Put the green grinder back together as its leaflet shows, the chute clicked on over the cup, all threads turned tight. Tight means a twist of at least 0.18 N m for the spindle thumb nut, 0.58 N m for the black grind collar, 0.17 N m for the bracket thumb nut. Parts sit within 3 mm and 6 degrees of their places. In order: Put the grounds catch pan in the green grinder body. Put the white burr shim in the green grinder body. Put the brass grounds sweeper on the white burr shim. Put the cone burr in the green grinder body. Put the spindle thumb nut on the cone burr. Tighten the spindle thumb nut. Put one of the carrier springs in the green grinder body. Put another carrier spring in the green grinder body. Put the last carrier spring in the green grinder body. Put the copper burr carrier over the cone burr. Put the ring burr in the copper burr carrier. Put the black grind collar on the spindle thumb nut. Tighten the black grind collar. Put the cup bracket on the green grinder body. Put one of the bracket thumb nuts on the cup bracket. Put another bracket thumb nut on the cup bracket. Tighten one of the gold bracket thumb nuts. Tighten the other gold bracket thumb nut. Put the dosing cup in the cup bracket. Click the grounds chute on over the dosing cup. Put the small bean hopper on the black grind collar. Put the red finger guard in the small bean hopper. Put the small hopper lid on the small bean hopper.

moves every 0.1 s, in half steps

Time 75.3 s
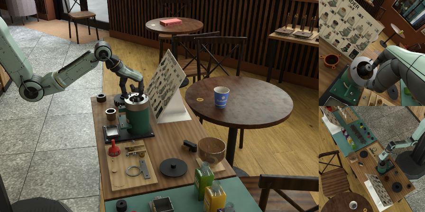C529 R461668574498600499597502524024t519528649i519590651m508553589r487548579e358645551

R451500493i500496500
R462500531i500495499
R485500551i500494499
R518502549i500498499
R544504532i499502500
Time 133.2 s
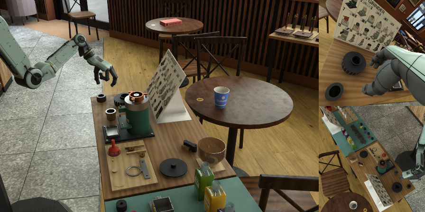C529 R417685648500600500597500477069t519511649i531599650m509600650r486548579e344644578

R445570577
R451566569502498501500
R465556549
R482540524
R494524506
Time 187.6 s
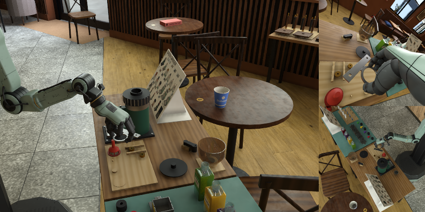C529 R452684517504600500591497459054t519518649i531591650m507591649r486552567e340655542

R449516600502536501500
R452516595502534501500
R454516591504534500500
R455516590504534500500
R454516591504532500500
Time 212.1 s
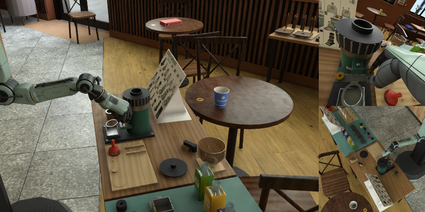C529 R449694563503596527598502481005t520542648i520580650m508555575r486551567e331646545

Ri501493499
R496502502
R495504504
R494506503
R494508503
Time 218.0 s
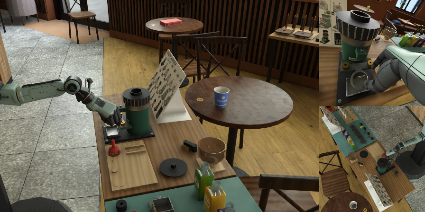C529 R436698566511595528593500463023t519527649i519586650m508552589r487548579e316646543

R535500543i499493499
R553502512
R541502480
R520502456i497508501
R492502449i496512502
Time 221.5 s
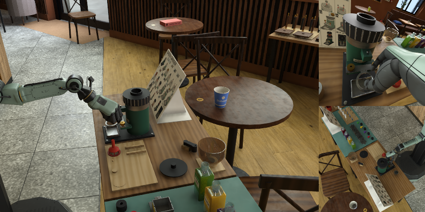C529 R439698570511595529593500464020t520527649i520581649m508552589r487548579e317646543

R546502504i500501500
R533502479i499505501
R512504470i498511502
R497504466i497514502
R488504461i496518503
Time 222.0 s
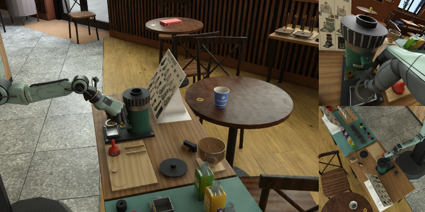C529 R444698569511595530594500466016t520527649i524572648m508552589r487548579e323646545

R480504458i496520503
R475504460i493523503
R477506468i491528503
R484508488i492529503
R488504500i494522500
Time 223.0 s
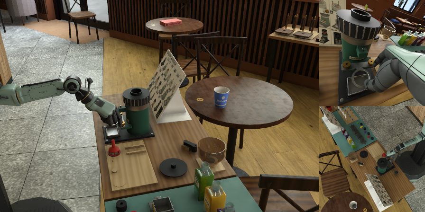C529 R436699566511596527592500460026t520532648i517602650m508552589r487548579e316646543

R561500542t503534489i506466495m500500496r500500496
R564500534t503525491i506467494m500500496
R549500530t501513495i505472493m500500496r500500497
R531498527t497470509i500503502m500500503r500500504
R517496523i499509503m500500503
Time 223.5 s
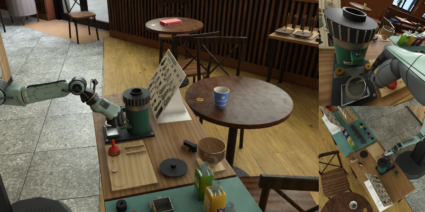C529 R442699562511596527592501460000t521547645i521576648m508552585r487548577e321646544

R508496518i498512504m500500503
R503498515i498512503m500500503
R496500511i499510502
R492500514i499509501
R488502514m499501501
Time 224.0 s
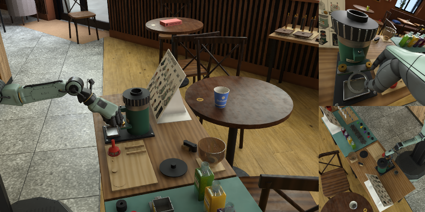C529 R439698563511595528593500463024t519528649i519589651m508552589r487548580e317646544

R484502507
R485502503i501500500
R491502520i501497499
R500500539i500495499
R522500542i501495499
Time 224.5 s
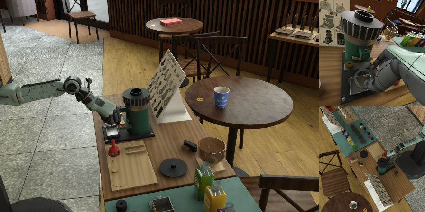C529 R436699568511595529593500464022t519527649i519586650m508552589r487548580e315646543

R542500536
R548500514i500501500
R544502488
R522500474
R497500468i499502501
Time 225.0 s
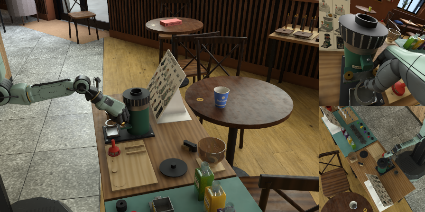C529 R446699568511595529594500465022t519528649i521586650m508553590r487548580e324646545

R486500471
R480502475
R473502482i499492499
R471502490i499489498
R478502499i500486498
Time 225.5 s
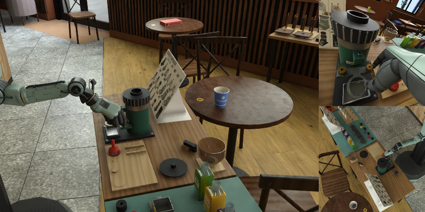C529 R441699563511595529593500464026t519527649i518594651m508553590r487548580e320646544

Ri501484498
Ri501484498
Ri502483497
R495500509i502482497
R489500512i502482497
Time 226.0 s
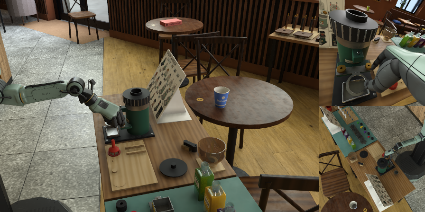C529 R440699563511595529593500463022t519527649i519586650m508552589r487548580e318646544

R482500515i502483497
R479500509
R481500496i499502501
R490500510i498510502
R500500537i498511502
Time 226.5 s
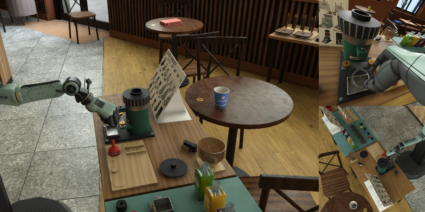C529 R436699566511595529594500465019t519528649i520579649m508553590r487548580e314646543

R519500543i499508501
R537500535
R544500512
R540502486
R530500464
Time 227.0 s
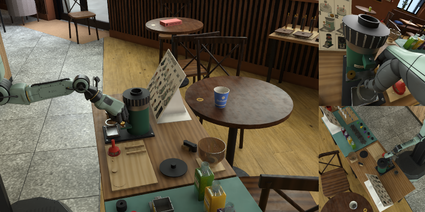C529 R445699570511595529594500465021t519528649i520583649m508553590r487548580e324646545

R518498453i499503501
R507498465
hold
Ri500499500
hold
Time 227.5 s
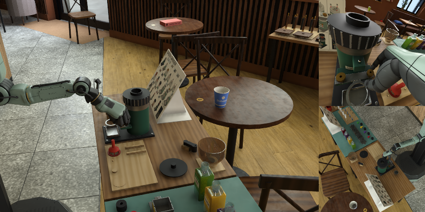C529 R447698564511595529594500465022t519527649i520586650m508553590r487548580e325646545

hold
hold
hold
R502500501
hold
hold
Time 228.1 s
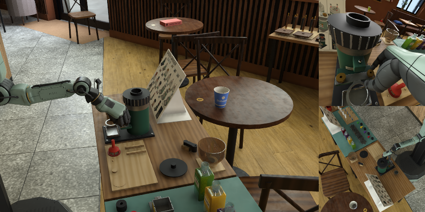C529 R447698564511595529594500465022t519527649i520585650m508553590r487548580e325646545

hold
R501500510
R500500521
R498500524
R494500519
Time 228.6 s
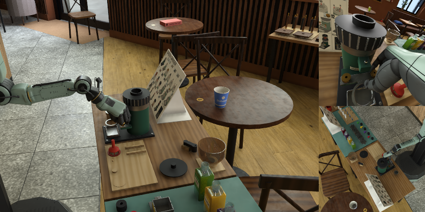C529 R447698568511595529594500465022t519527649i520585650m508553590r487548580e326646545

R489500503
R485500487
R482500478
R479502476i499496499
R474502481i499492498
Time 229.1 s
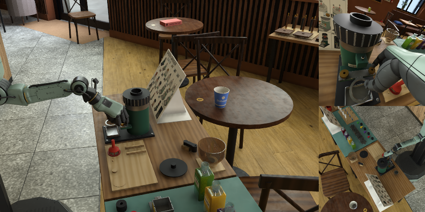C529 R444698565511595529594500465027t519527649i520594651m507553590r487548580e322646544

R469502489i499488498
R469502501i500485498
R473502507i502482498
R474502506i502480498
R480500507i502483497
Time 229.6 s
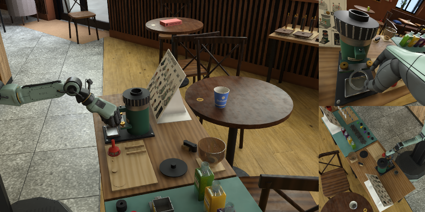C529 R437699564511595529593500464019t519527649i520579649m508552589r487548580e315646544

R491500520i500497500
R503500539i499506501
R523500541i499508502
R539500529i499506501
R544500507
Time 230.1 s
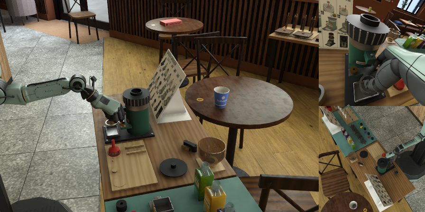C529 R442699572511595529594500465021t519528649i520583650m508553590r487548580e320646544

R537502487
R518502473i499502500
R499502469
R486500471i499502500
R478500474
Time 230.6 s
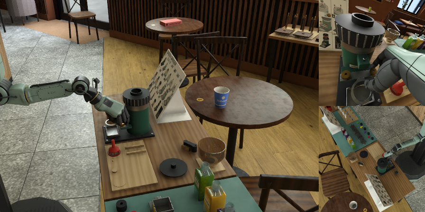C529 R445698566511595529594500465026t519528649i520593651m508553590r487548580e323646545

R473502482i499494499
R468502491i499490499
R469502501i500486499
R473502507i502483499
R474502506i502480498
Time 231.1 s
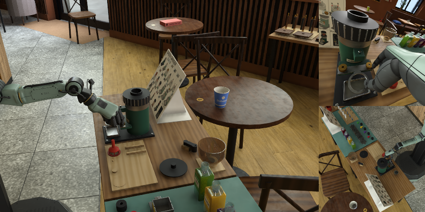C529 R438698563511595529593500464025t520529649i518592651m508552589r487548580e317646544

R475502507i503479497
R486502524i501490498
R500502539t499498500i499504500
R523502541i499508501
R540502530i499507501
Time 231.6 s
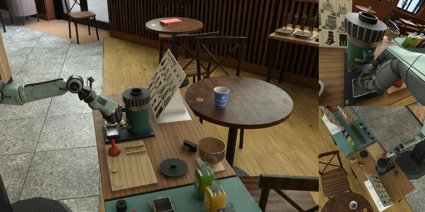C529 R439699571511595529594500465021t519527649i520581649m508553590r487548580e317646543

R543500509t501500500
R538500485
R527500465i499503501
R517498454
R507498467
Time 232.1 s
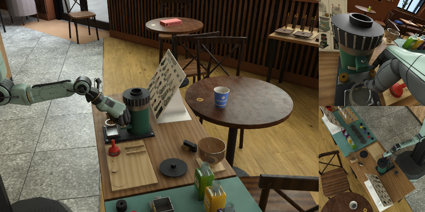C529 R447698565511595529594500465024t520526649i520586650m508553590r487548580e326646545

R501498487
Rt499502500i500499500
hold
hold
R500504504
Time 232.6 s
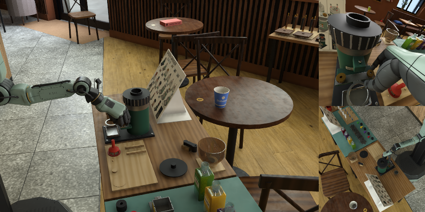C529 R447698564511595529594500465022t520527649i520585650m508553590r487548580e325646545

R499506509
hold
R497506505
R487506506t502499500
R474506508
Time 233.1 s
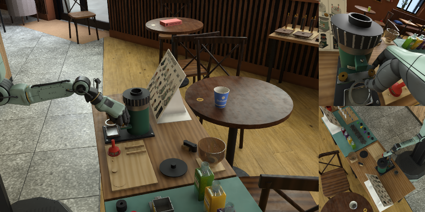C529 R446699565511595529594500465022t519529648i520589651m508553590r487548580e325646545

R466506508t501497500
R465504505t500499500i500493499
R466506503i501486498
R469506501i501479498
R475506499i502472497
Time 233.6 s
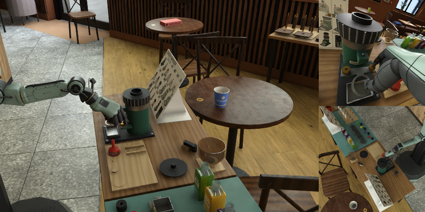C529 R441698566512595529593499465033t520527648i518605650m507553590r487548580e318646544

Ri503467497
Ri504463496
Ri505460495
Ri506458493
R493504505i507456492
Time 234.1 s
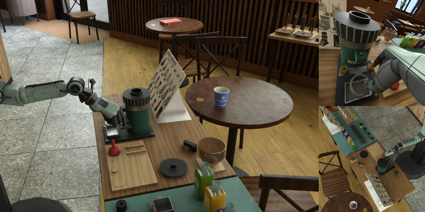C529 R441698564512595529593499464030t520527648i518600651m507553590r487548580e318646544

R505504499i507454490
R514504492i507455489
R518504489i506460488
R511498493t497503500
R501488498t495508499i505473490
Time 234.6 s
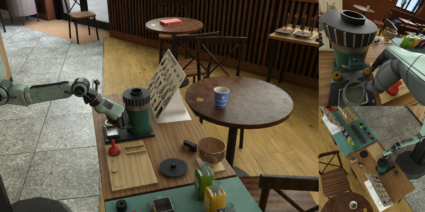C529 R446698561511595529593500464019t521525649i521574648m508552589r487548580e324646545

R498482508t495508499i504478492
R498480520t499502499i503484494
R503484527t501499500i502488496
R505490531i501489496
R504508516i497519506
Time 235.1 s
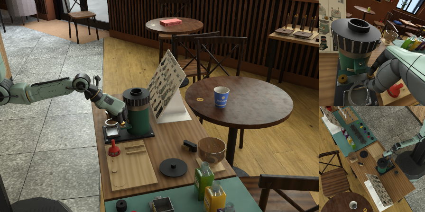C529 R447695565511595529594500465009t520528648i524559643m507553590r487548580e325646545

R502520504i496524507
R501520498i497522506
R499520497i497520505
Ri496524505
Ri495527505
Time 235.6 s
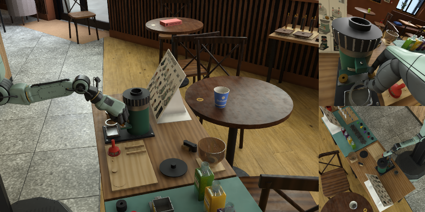C529 R447696566512595529594499465014t520527648i523568645m507553590r487548580e325646545

R493520500i495530505
R480520502i495533505
R470522504i495534505
R468524503i495532503
R471526497i494528502
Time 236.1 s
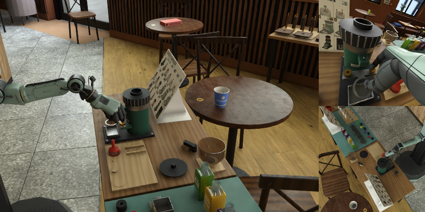C529 R441696568514595529594497465024t520527648i521589650m507553590r487548580e320646544

R477528492
R485528489
R491528488i494513499
Ri494510499
Ri494507499
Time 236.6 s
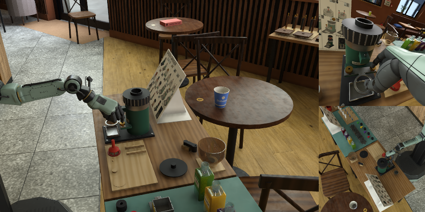C529 R439696568515594530594496466028t520527648i522595651m507553590r487548580e316646543

Ri494505500
R499526495i494503500
R504528505i493501500
R510528515i493500499
R513528521i495499499
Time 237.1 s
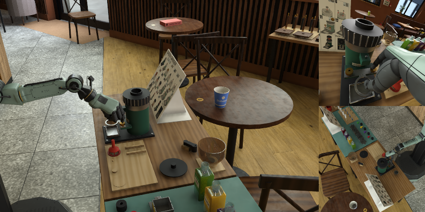C529 R441695568515595528593496464025t520527648i519591651m508552589r487548580e318646543

R514526524i496499499
R511516525i496499500
R512508519i496499500
R520502502i496497500
R523500483i497496500
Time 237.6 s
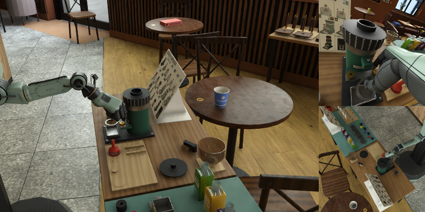C529 R444695570512595528593499464023t520527649i519586650m508552589r487548580e322646544

R526500471
R521506471i498498499
R511516485i500498499
R501520498
R499516502
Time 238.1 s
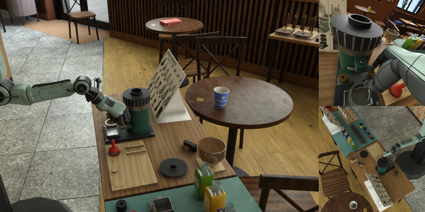C529 R447698565511595529594500465022t520527649i519586650m508552589r487548580e326646545

R500508500i500499500
R500504500
R495504501t499501500
R482502503
R471500506
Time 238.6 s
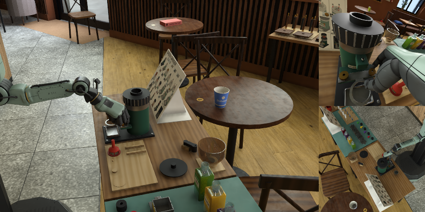C529 R445699566511595529594500465025t519527649i519591651m508553590r487548580e324646545

R466502506
R464504502i501489498
R466504499i501483498
R471504497i501475497
R477504496i501469497
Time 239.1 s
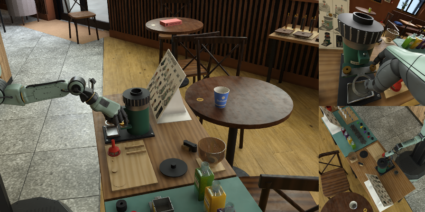C529 R441699567512595529594499466033t519528649i520606651m507553590r487548580e319646544

Ri501464496
Ri501460494
Ri502456493
R476504498i503453491
R468504495i505451490
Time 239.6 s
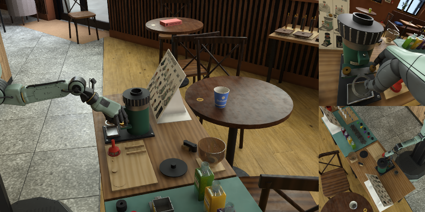C529 R442698567512595530594499466031t519528649i518604650m507553590r487548580e319646544

R461504496i507448488
R456506496
R454506499
R457506503
R472504516
